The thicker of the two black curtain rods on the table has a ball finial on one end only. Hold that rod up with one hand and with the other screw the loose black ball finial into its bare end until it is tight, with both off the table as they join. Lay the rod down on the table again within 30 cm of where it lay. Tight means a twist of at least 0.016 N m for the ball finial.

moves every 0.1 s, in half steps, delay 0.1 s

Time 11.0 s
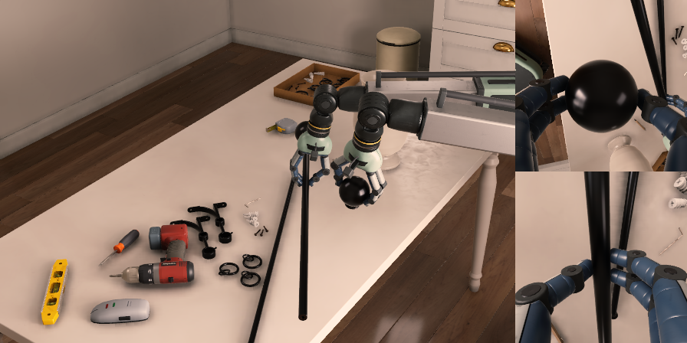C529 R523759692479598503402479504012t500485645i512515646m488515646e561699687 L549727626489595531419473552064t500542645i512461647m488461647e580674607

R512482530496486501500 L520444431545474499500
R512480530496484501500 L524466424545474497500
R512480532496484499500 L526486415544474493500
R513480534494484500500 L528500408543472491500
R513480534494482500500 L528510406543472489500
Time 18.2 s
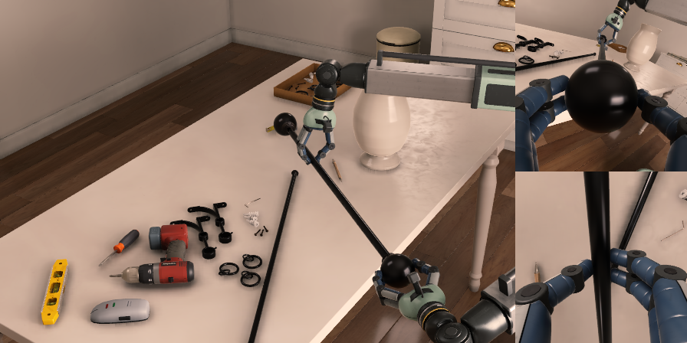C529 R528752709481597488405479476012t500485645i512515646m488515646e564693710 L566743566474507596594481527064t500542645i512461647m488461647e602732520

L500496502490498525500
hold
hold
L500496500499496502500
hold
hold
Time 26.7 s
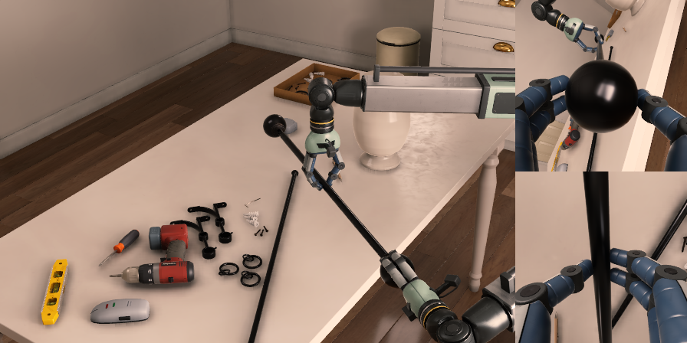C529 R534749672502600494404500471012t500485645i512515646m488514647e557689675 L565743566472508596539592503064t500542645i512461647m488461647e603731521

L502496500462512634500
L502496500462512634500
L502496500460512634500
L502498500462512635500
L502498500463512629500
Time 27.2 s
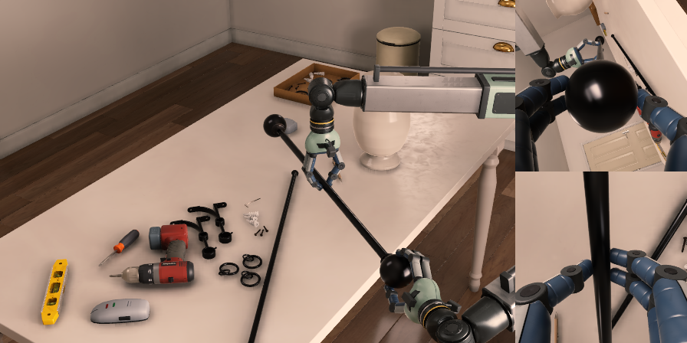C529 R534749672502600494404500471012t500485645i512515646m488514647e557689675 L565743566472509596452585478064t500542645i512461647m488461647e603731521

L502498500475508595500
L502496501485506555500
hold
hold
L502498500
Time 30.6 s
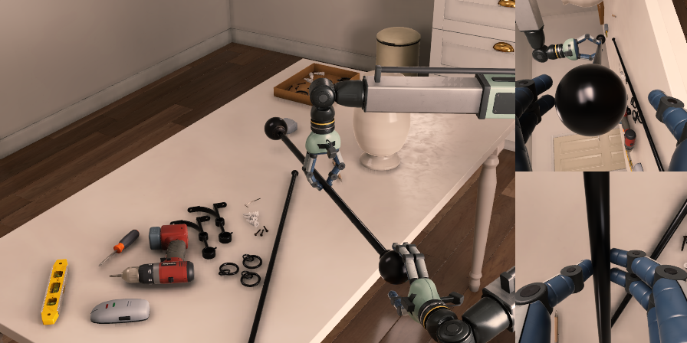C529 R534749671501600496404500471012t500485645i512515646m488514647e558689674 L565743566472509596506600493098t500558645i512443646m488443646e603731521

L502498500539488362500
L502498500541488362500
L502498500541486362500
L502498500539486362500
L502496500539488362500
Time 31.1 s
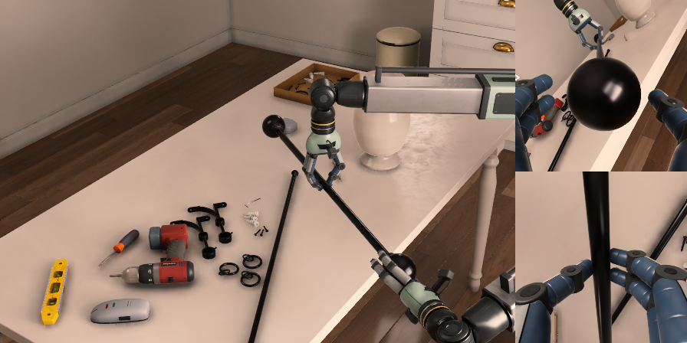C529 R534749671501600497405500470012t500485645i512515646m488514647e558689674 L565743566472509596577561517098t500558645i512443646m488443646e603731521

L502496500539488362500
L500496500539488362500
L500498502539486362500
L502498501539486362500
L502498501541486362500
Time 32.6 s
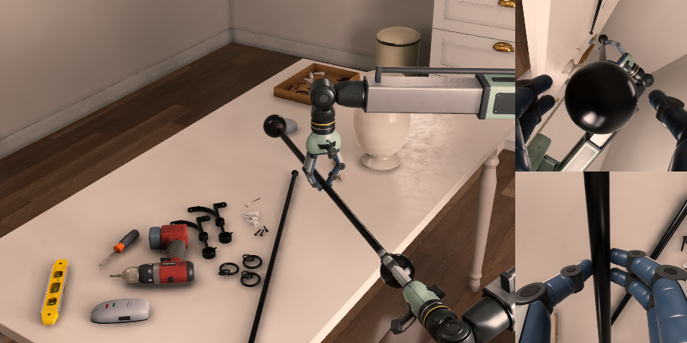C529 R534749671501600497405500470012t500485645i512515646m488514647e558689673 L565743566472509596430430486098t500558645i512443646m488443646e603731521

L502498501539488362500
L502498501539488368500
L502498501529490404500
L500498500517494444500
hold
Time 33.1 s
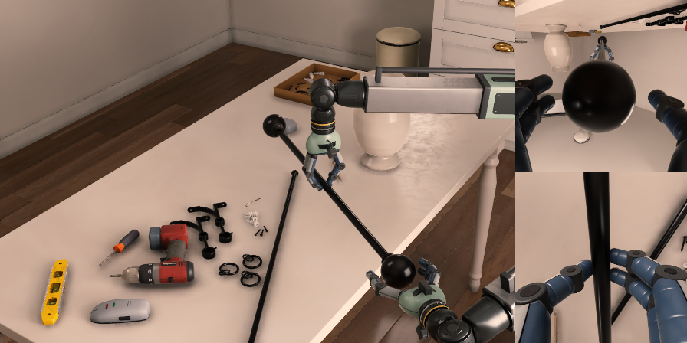C529 R534749671501600497405500470012t500485645i512515646m488514647e558689673 L565743567472509596404499472098t500558645i512443646m488443646e603731521

Rt500526486i500477488m500475487
L502496500
hold
Lt500494500i500505500m500506500
hold
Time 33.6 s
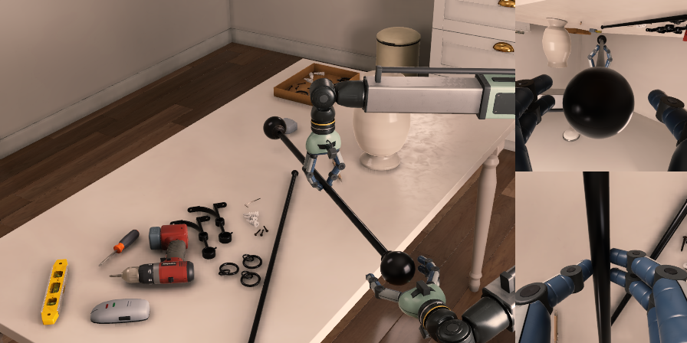C529 R534749671501600497405500470012t500485645i512514646m488514647e558689673 L565743566472509596404505471098t500558645i512443646m488443646e603731521

R502494500 Li500505500m500506500
R502496500 Li500505500m500505500
Lt500493500i500511500m500509500
Lt500491500i500512500m500513500
R500494500 Lt500491500i500512500m500513500
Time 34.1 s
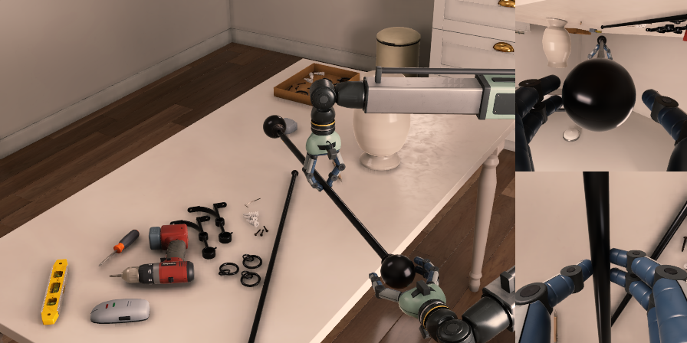C529 R534750671501600497405500470012t500485645i512514646m488514647e558690673 L565743566472509596404505471075t500548645i512456646m488456646e603731521

Lt500493500i500505500m500505500
Lt500503500i500501500
Lt500493500i500508499m500508499
Lt500480497i500518497m500518497
Lt500469494i500524495m500524495
R502490501 L502498500498502507500
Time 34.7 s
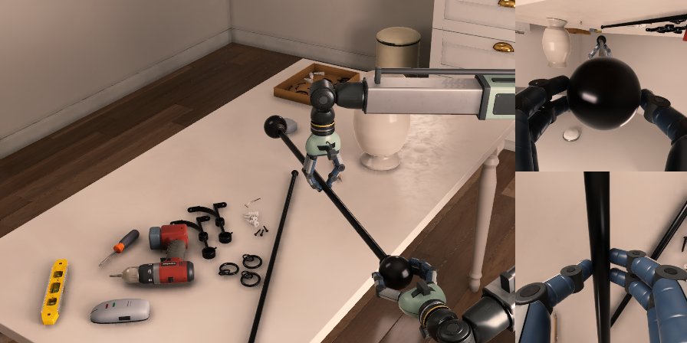C529 R533750671501600497405500470012t500485645i512514646m488514647e558690673 L565743566472509596404505471064t500544645i512462646m488464646e603731521

L502498500488504540500t500466492i500527494m500526494
L502498500477508580500
L502496500467510614500
L502496500463512629500
L502498500460512636500
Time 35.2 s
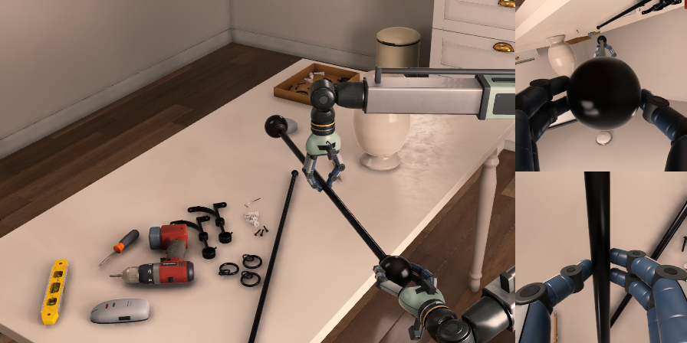C529 R534750671501600497405500470012t500485645i512514646m488514647e558690673 L565743567472509596413455479063t500544645i512462646m488464646e603731521

L502498500461514638500
L502498500461514638500
L502498500461514638500
L502496500461512638500
L502496500461512638500
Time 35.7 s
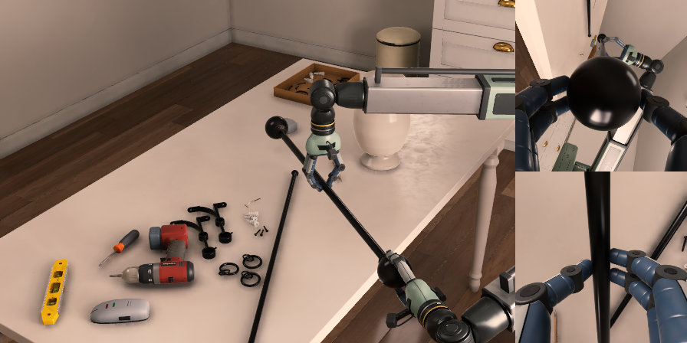C529 R534750671501600497404500470012t500485645i512514646m488514647e558690674 L565743567472508596485401505063t500544645i512462646m488464646e603731521

L502496500461512638500
L502498500459512638500
L502498500459512638500
L502498500461512638500
L502496500461514638500
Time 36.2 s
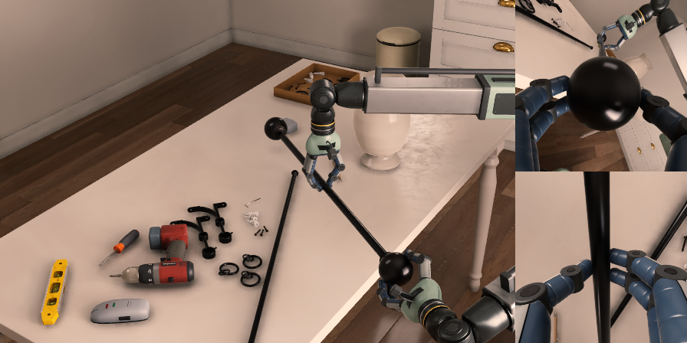C529 R534750671501600497405500470012t500485645i512514646m488514647e558690674 L565743567472509596563427526063t500544645i512462646m488464646e603731521

L502498500461514638500
L502496500461514638500
L502498501461514638500
L504498501461514638500
L504498499461514638500
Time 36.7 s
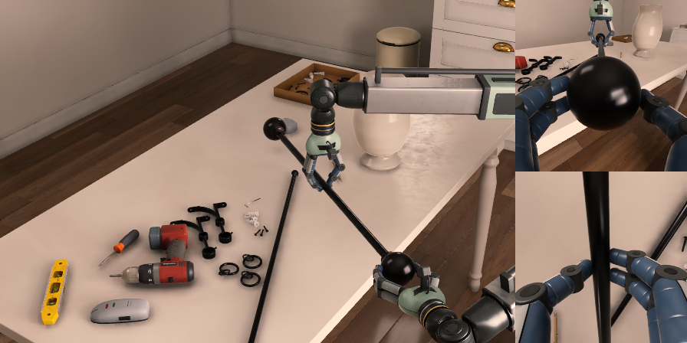C529 R534750671501600497405500470012t500485645i512514646m488514647e558690674 L565743567472508596594524526063t500544645i512462646m488464646e603731521

L502498500459514638500
L502496500459514638500
L502496500459514638500
L502496500459514638500
L502498500459514638500
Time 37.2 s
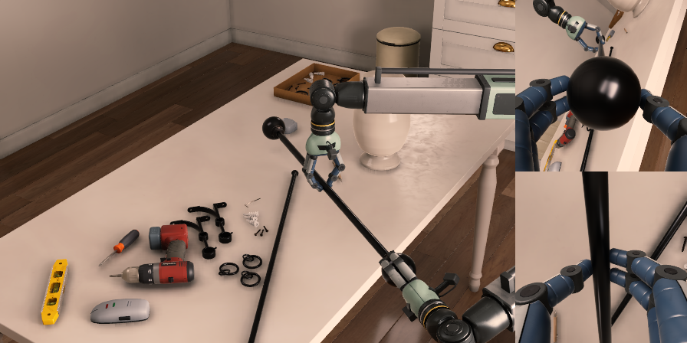C529 R534750671501600497405500470012t500485645i512514646m488514647e558690674 L565743567472508596535593503063t500544645i512462646m488464646e603731521

L502498500458514636500
L502498500458512636500
L502498500458512636500
L502498500459512638500
L502498500461512632500
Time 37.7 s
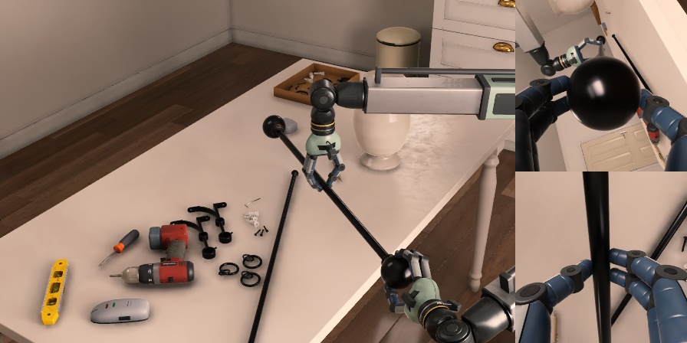C529 R533750671501600497405500470012t500485645i512514646m488514647e558690674 L565743567472508596455587479063t500544645i512462646m488464646e603731521

L502496500471508596500
L502496500483504556500
hold
hold
L502498500499500502500
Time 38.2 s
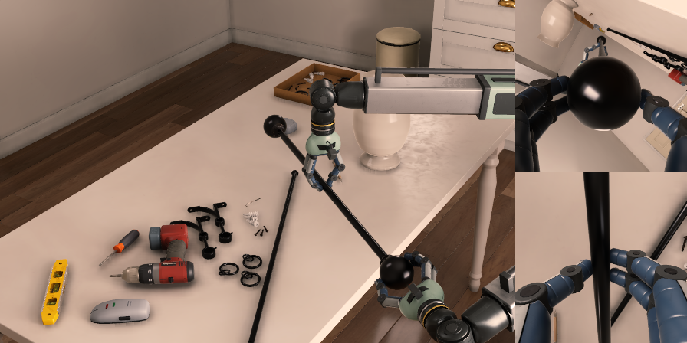C529 R534750671501600497405500470012t500485645i512514646m488514647e558690674 L565743567472508596418549472063t500544645i512462646m488464646e603731521

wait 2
Lt500475496i500520497m500519497
Lt500491499i500507499m500507499
Lt500501500i500499500m500499500
Lt500503500i500497500m500497500
Lt500505500i500495500m500495500
hold
Lt500502500i500496500m500496500
Lt500498500m500495500
L502496500502500493500t500502500i500494500m500491500
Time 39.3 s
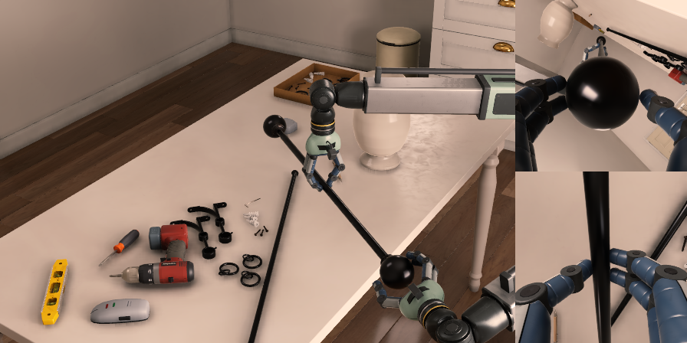C529 R534750671501600497405500470012t500485645i512514646m488514647e558690674 L565743567472509596417549471074t500549645i512457646m488459646e603731521

L502496500512496460500i500494500
L502496500523492420500
L502498501533490386500
L502498501537488371500
L502498501540488364500
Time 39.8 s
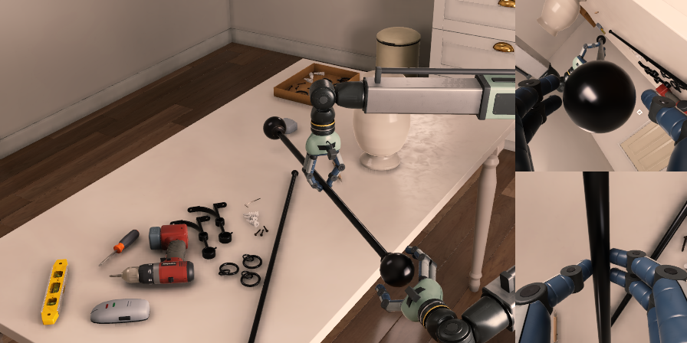C529 R534750671501600497405500470012t500485645i512514646m488514647e558690674 L565743567472509596446581477083t500551645i512450646m488450646e603731521

L502498500540488364500
L502498500539488362500
L502498500539488362500
L502496500539488362500
L502496500539488362500
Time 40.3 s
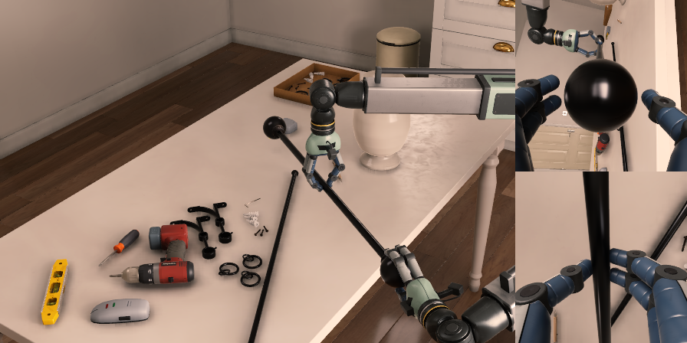C529 R533750671501600497405500470012t500485645i512514646m488514647e558690674 L565743567472509596525597498084t500551645i512450646m488450646e603731521

L502496500539488362500
L502498500539486362500
L500498500539486362500
L502498500539486362500
L502498501542486364500
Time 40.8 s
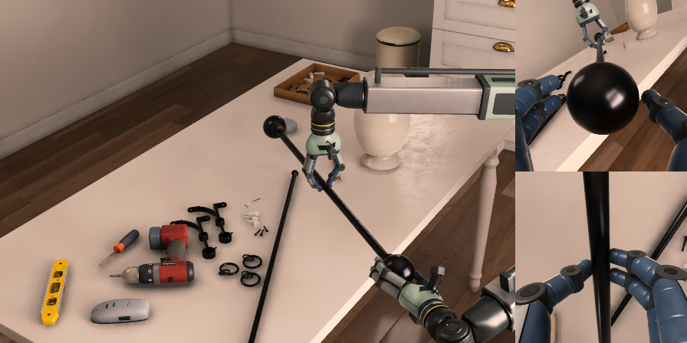C529 R534750671501600497405500470012t500485645i512514646m488514647e558690674 L565743567472509596593526525084t500551645i512450646m488450646e603731521

L502496501542486364500
L502496500542488364500
L502496500539488362500
L502498500539488362500
L502498500539488362500
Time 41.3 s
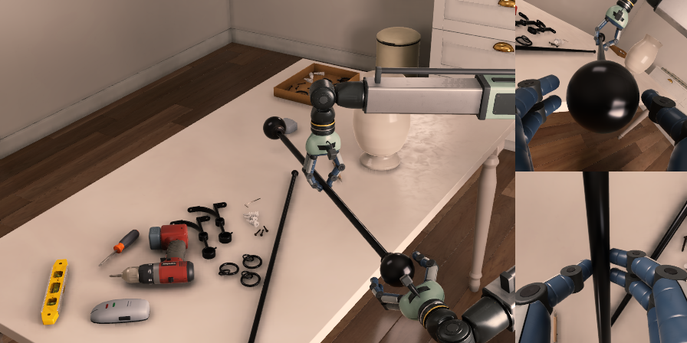C529 R533750671501600497405500470012t500485645i512514646m488514647e558690674 L565743567472508596571435527084t500551645i512450646m488450646e603731521

L502498500539488362500
L502498500539488362500
L502496501539488362500
L502496501539486362500
L500496502539486362500
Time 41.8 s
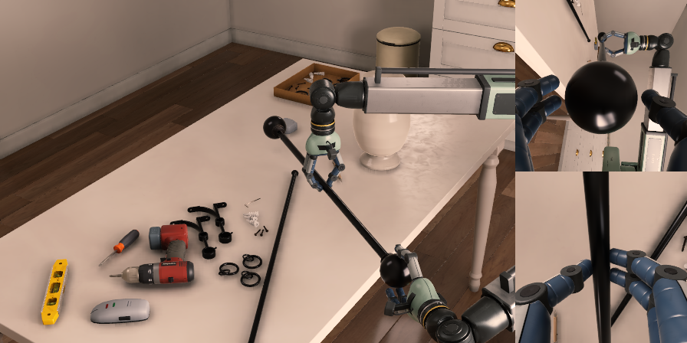C529 R533750671501600497405500470012t500485645i512514646m488514647e558690674 L565743567472509596487401505084t500551645i512450646m488450646e603731521

L500498500539486362500
L500498500539488362500
L502498500541488362500
L502496500541488362500
L502496500539488368500
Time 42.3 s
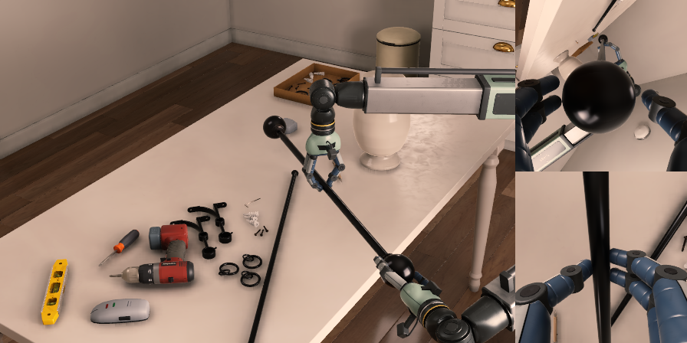C529 R533750671501600497405500470012t500485645i512514646m488514647e558690674 L565743567472509596419445482084t500551645i512450646m488450646e603731521

L502496500527492404500
hold
L502498500507498478500
hold
hold
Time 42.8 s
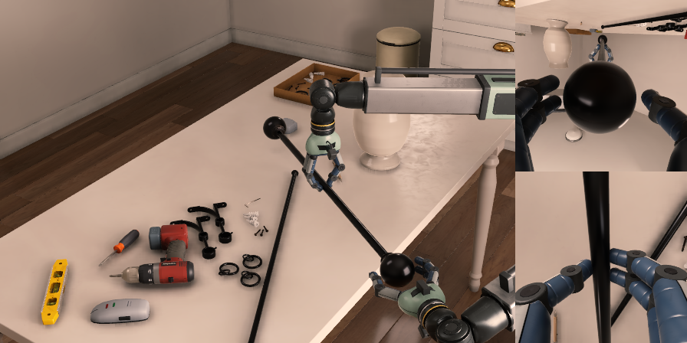C529 R534750671501600497405500470012t500485645i512514646m488514647e558690674 L565743567472509596404504472084t500551645i512450646m488450646e603731521

hold
Lt500491500i500507500m500507500
Lt500486500i500513500m500513500
Li500513500m500513500
Lt500499500i500502500m500502500
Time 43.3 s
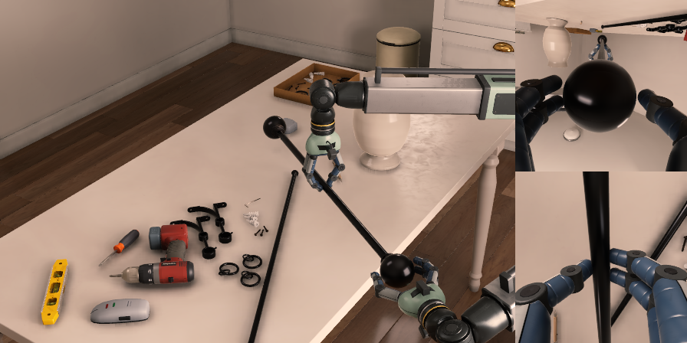C529 R533750671501600497405500470012t500485645i512514646m488514647e558690674 L565743567472509596404505472072t500544645i512455646m488455646e603731521

Lt500489499i500509500m500508500
Lt500475495i500518498m500517498
L502496501498500507500t500469492i500523496m500522496
L502496501488504540500m500522496
L502496501477508580500t500467491i500528495m500527495
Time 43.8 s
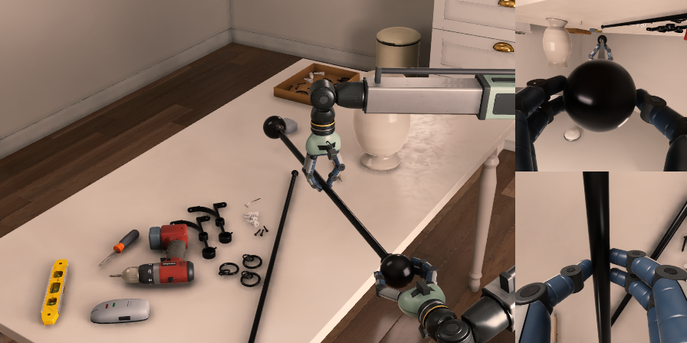C529 R533750671501600497405500470012t500485645i512514646m488514647e558690674 L565743567472509596404500472064t500540645i512459646m488459646e603731521

L502498500467510614500
L502498500463512629500
L502498500462512635500
L502498500461512638500
L502498500461512638500
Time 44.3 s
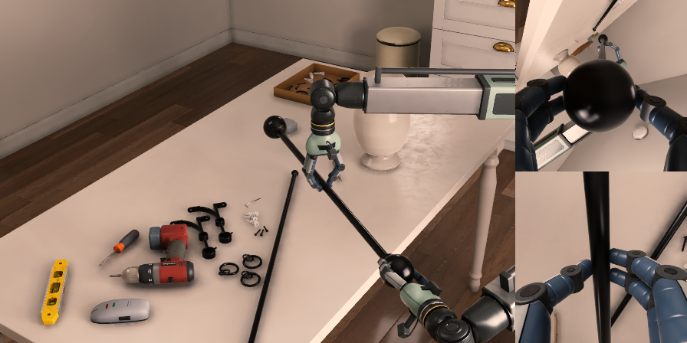C529 R534750671501600497405500470012t500485645i512514646m488514647e558690674 L565743567472509596429431486064t500540645i512459646m488460646e603731521

L502498501461512638500
L502496501461512638500
L502496501461512638500
L502496500461512638500
L500498500461512638500
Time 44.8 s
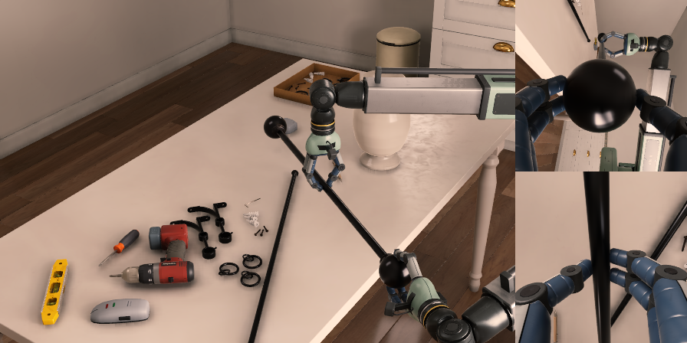C529 R533750671501600497405500470012t500485645i512514646m488514647e558690674 L565743567472509596522404515064t500540645i512459646m488460646e603731521

L500498500461512638500
L502498500461514638500
R502492500 L502496501461514638500
L502496501461514638500
L502496501461514638500
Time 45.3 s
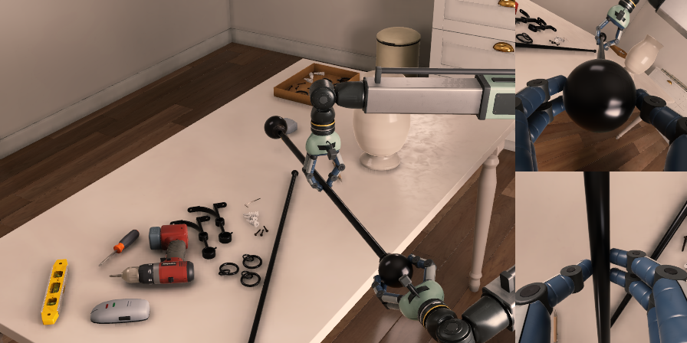C529 R534750671501600497405500470012t500485645i512514646m488514647e558690674 L565743567472509595586458529064t500540645i512459646m488460646e603731521

L502498501461514638500
L502498500459514638500
L502498500459514638500
L502498500459514638500
L502498501459516638500
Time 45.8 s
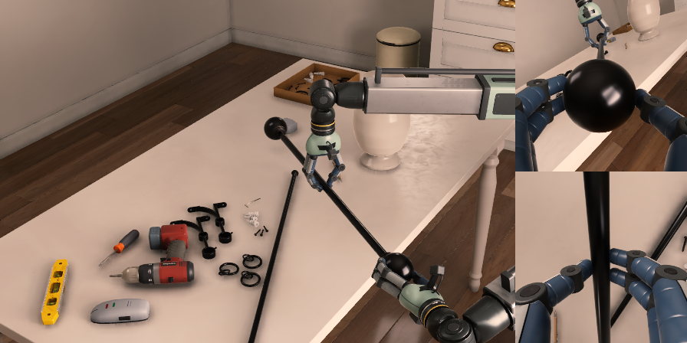C529 R534750671501600497405500470012t500485645i512514646m488514647e558690674 L565743567471509595584551521064t500540645i512459646m488460646e604731521

L502498501459516638500
L500498502459514638500
L500498502458514636500
L500498500458514636500
L502498500458514636500
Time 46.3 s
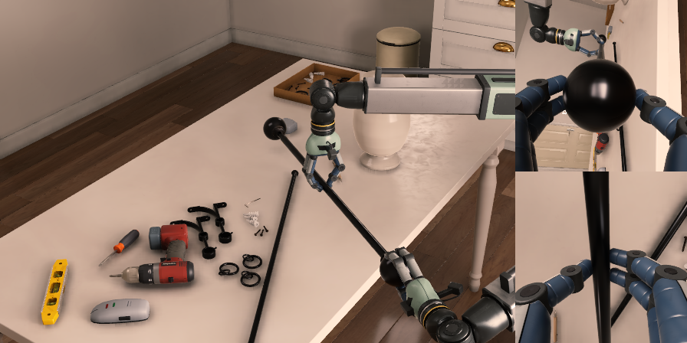C529 R534750671501600497405500470012t500485645i512514646m488514647e558690674 L565743567472508596508599494064t500540645i512459646m488460646e603732521

L502498500459512638500
L502496501459512638500
L502496501461510632500
L502496501471508596500
L502498501481504556500
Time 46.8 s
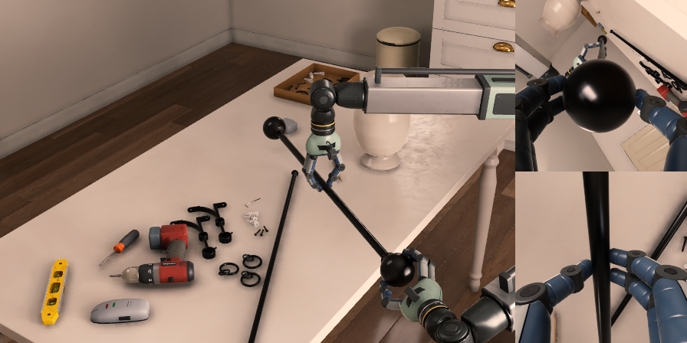C529 R534750671501600497405500470012t500485645i512514646m488514647e558690674 L565743567472508596427563474064t500540645i512459646m488460646e603732521

hold
hold
L500496500
hold
hold
hold
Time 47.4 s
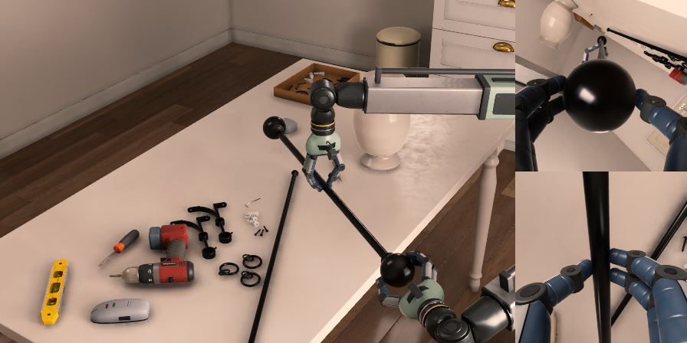C529 R534750671501600497405500470012t500485645i512514646m488514647e558690674 L565743567472509596417548472064t500540645i512459646m488460646e603731521

hold
L502496501
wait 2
Lt500483497i500514498m500514498
Lt500500501i500501500m500501500
Lt500502500i500498500m500498500
Lt500504500i500496500m500496500
Lt500503499i500496500m500495500
hold
Lt500502500i500499500m500499500
hold
L502498500507498478500t500506501i500496500m500496500
L502498500520494439500
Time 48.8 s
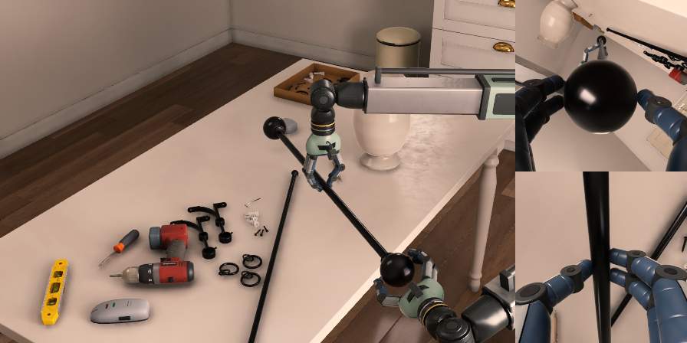C529 R534750671501600497405500470012t500485645i512514646m488514647e558690673 L565743567472509596417548471074t500546645i512454646m488454646e603731522

L502498500531492401500i500496500
L502498500537490377500
L502498500538488366500
L502498501538488365500
L502496501539488362500
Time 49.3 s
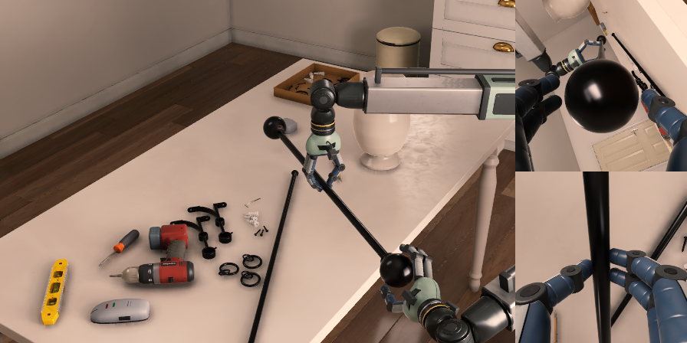C529 R534750671501600497405500470012t500485645i512514646m488514647e558690674 L565743567472508596461590481083t500551646i512450647m488451646e603731521

L502496500539488362500
L502496500539488362500
L502498500539488362500
L502498500539488362500
L502498500539486362500
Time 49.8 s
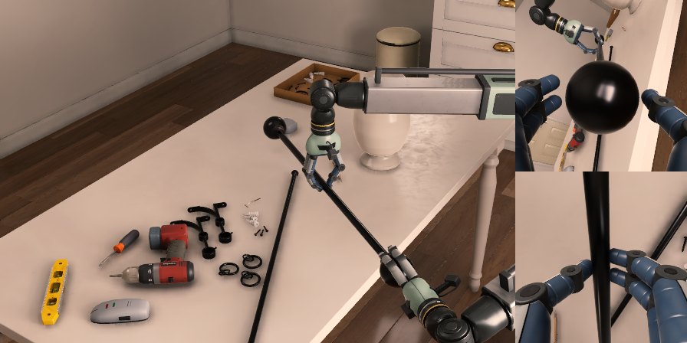C529 R534750671501600497405500470012t500485645i512514646m488514647e558690674 L565743567472509596551586507083t500551646i512450647m488451646e603731521

L502498500539486362500
L502498500539486362500
L502496500542488364500
L502496501542488364500
L502496501541488362500
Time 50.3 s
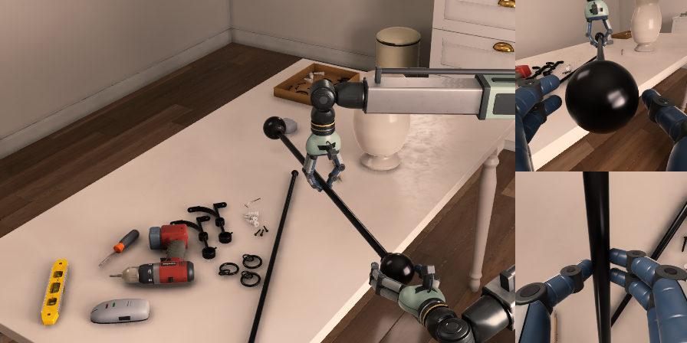C529 R534750671501600497405500470012t500485645i512514646m488514647e558690674 L565743567472509596596507527083t500551646i512450647m488451646e603731521

L502498501539488362500
L502498500539488362500
L502498500539488362500
L502496500539488362500
L502496500539488362500
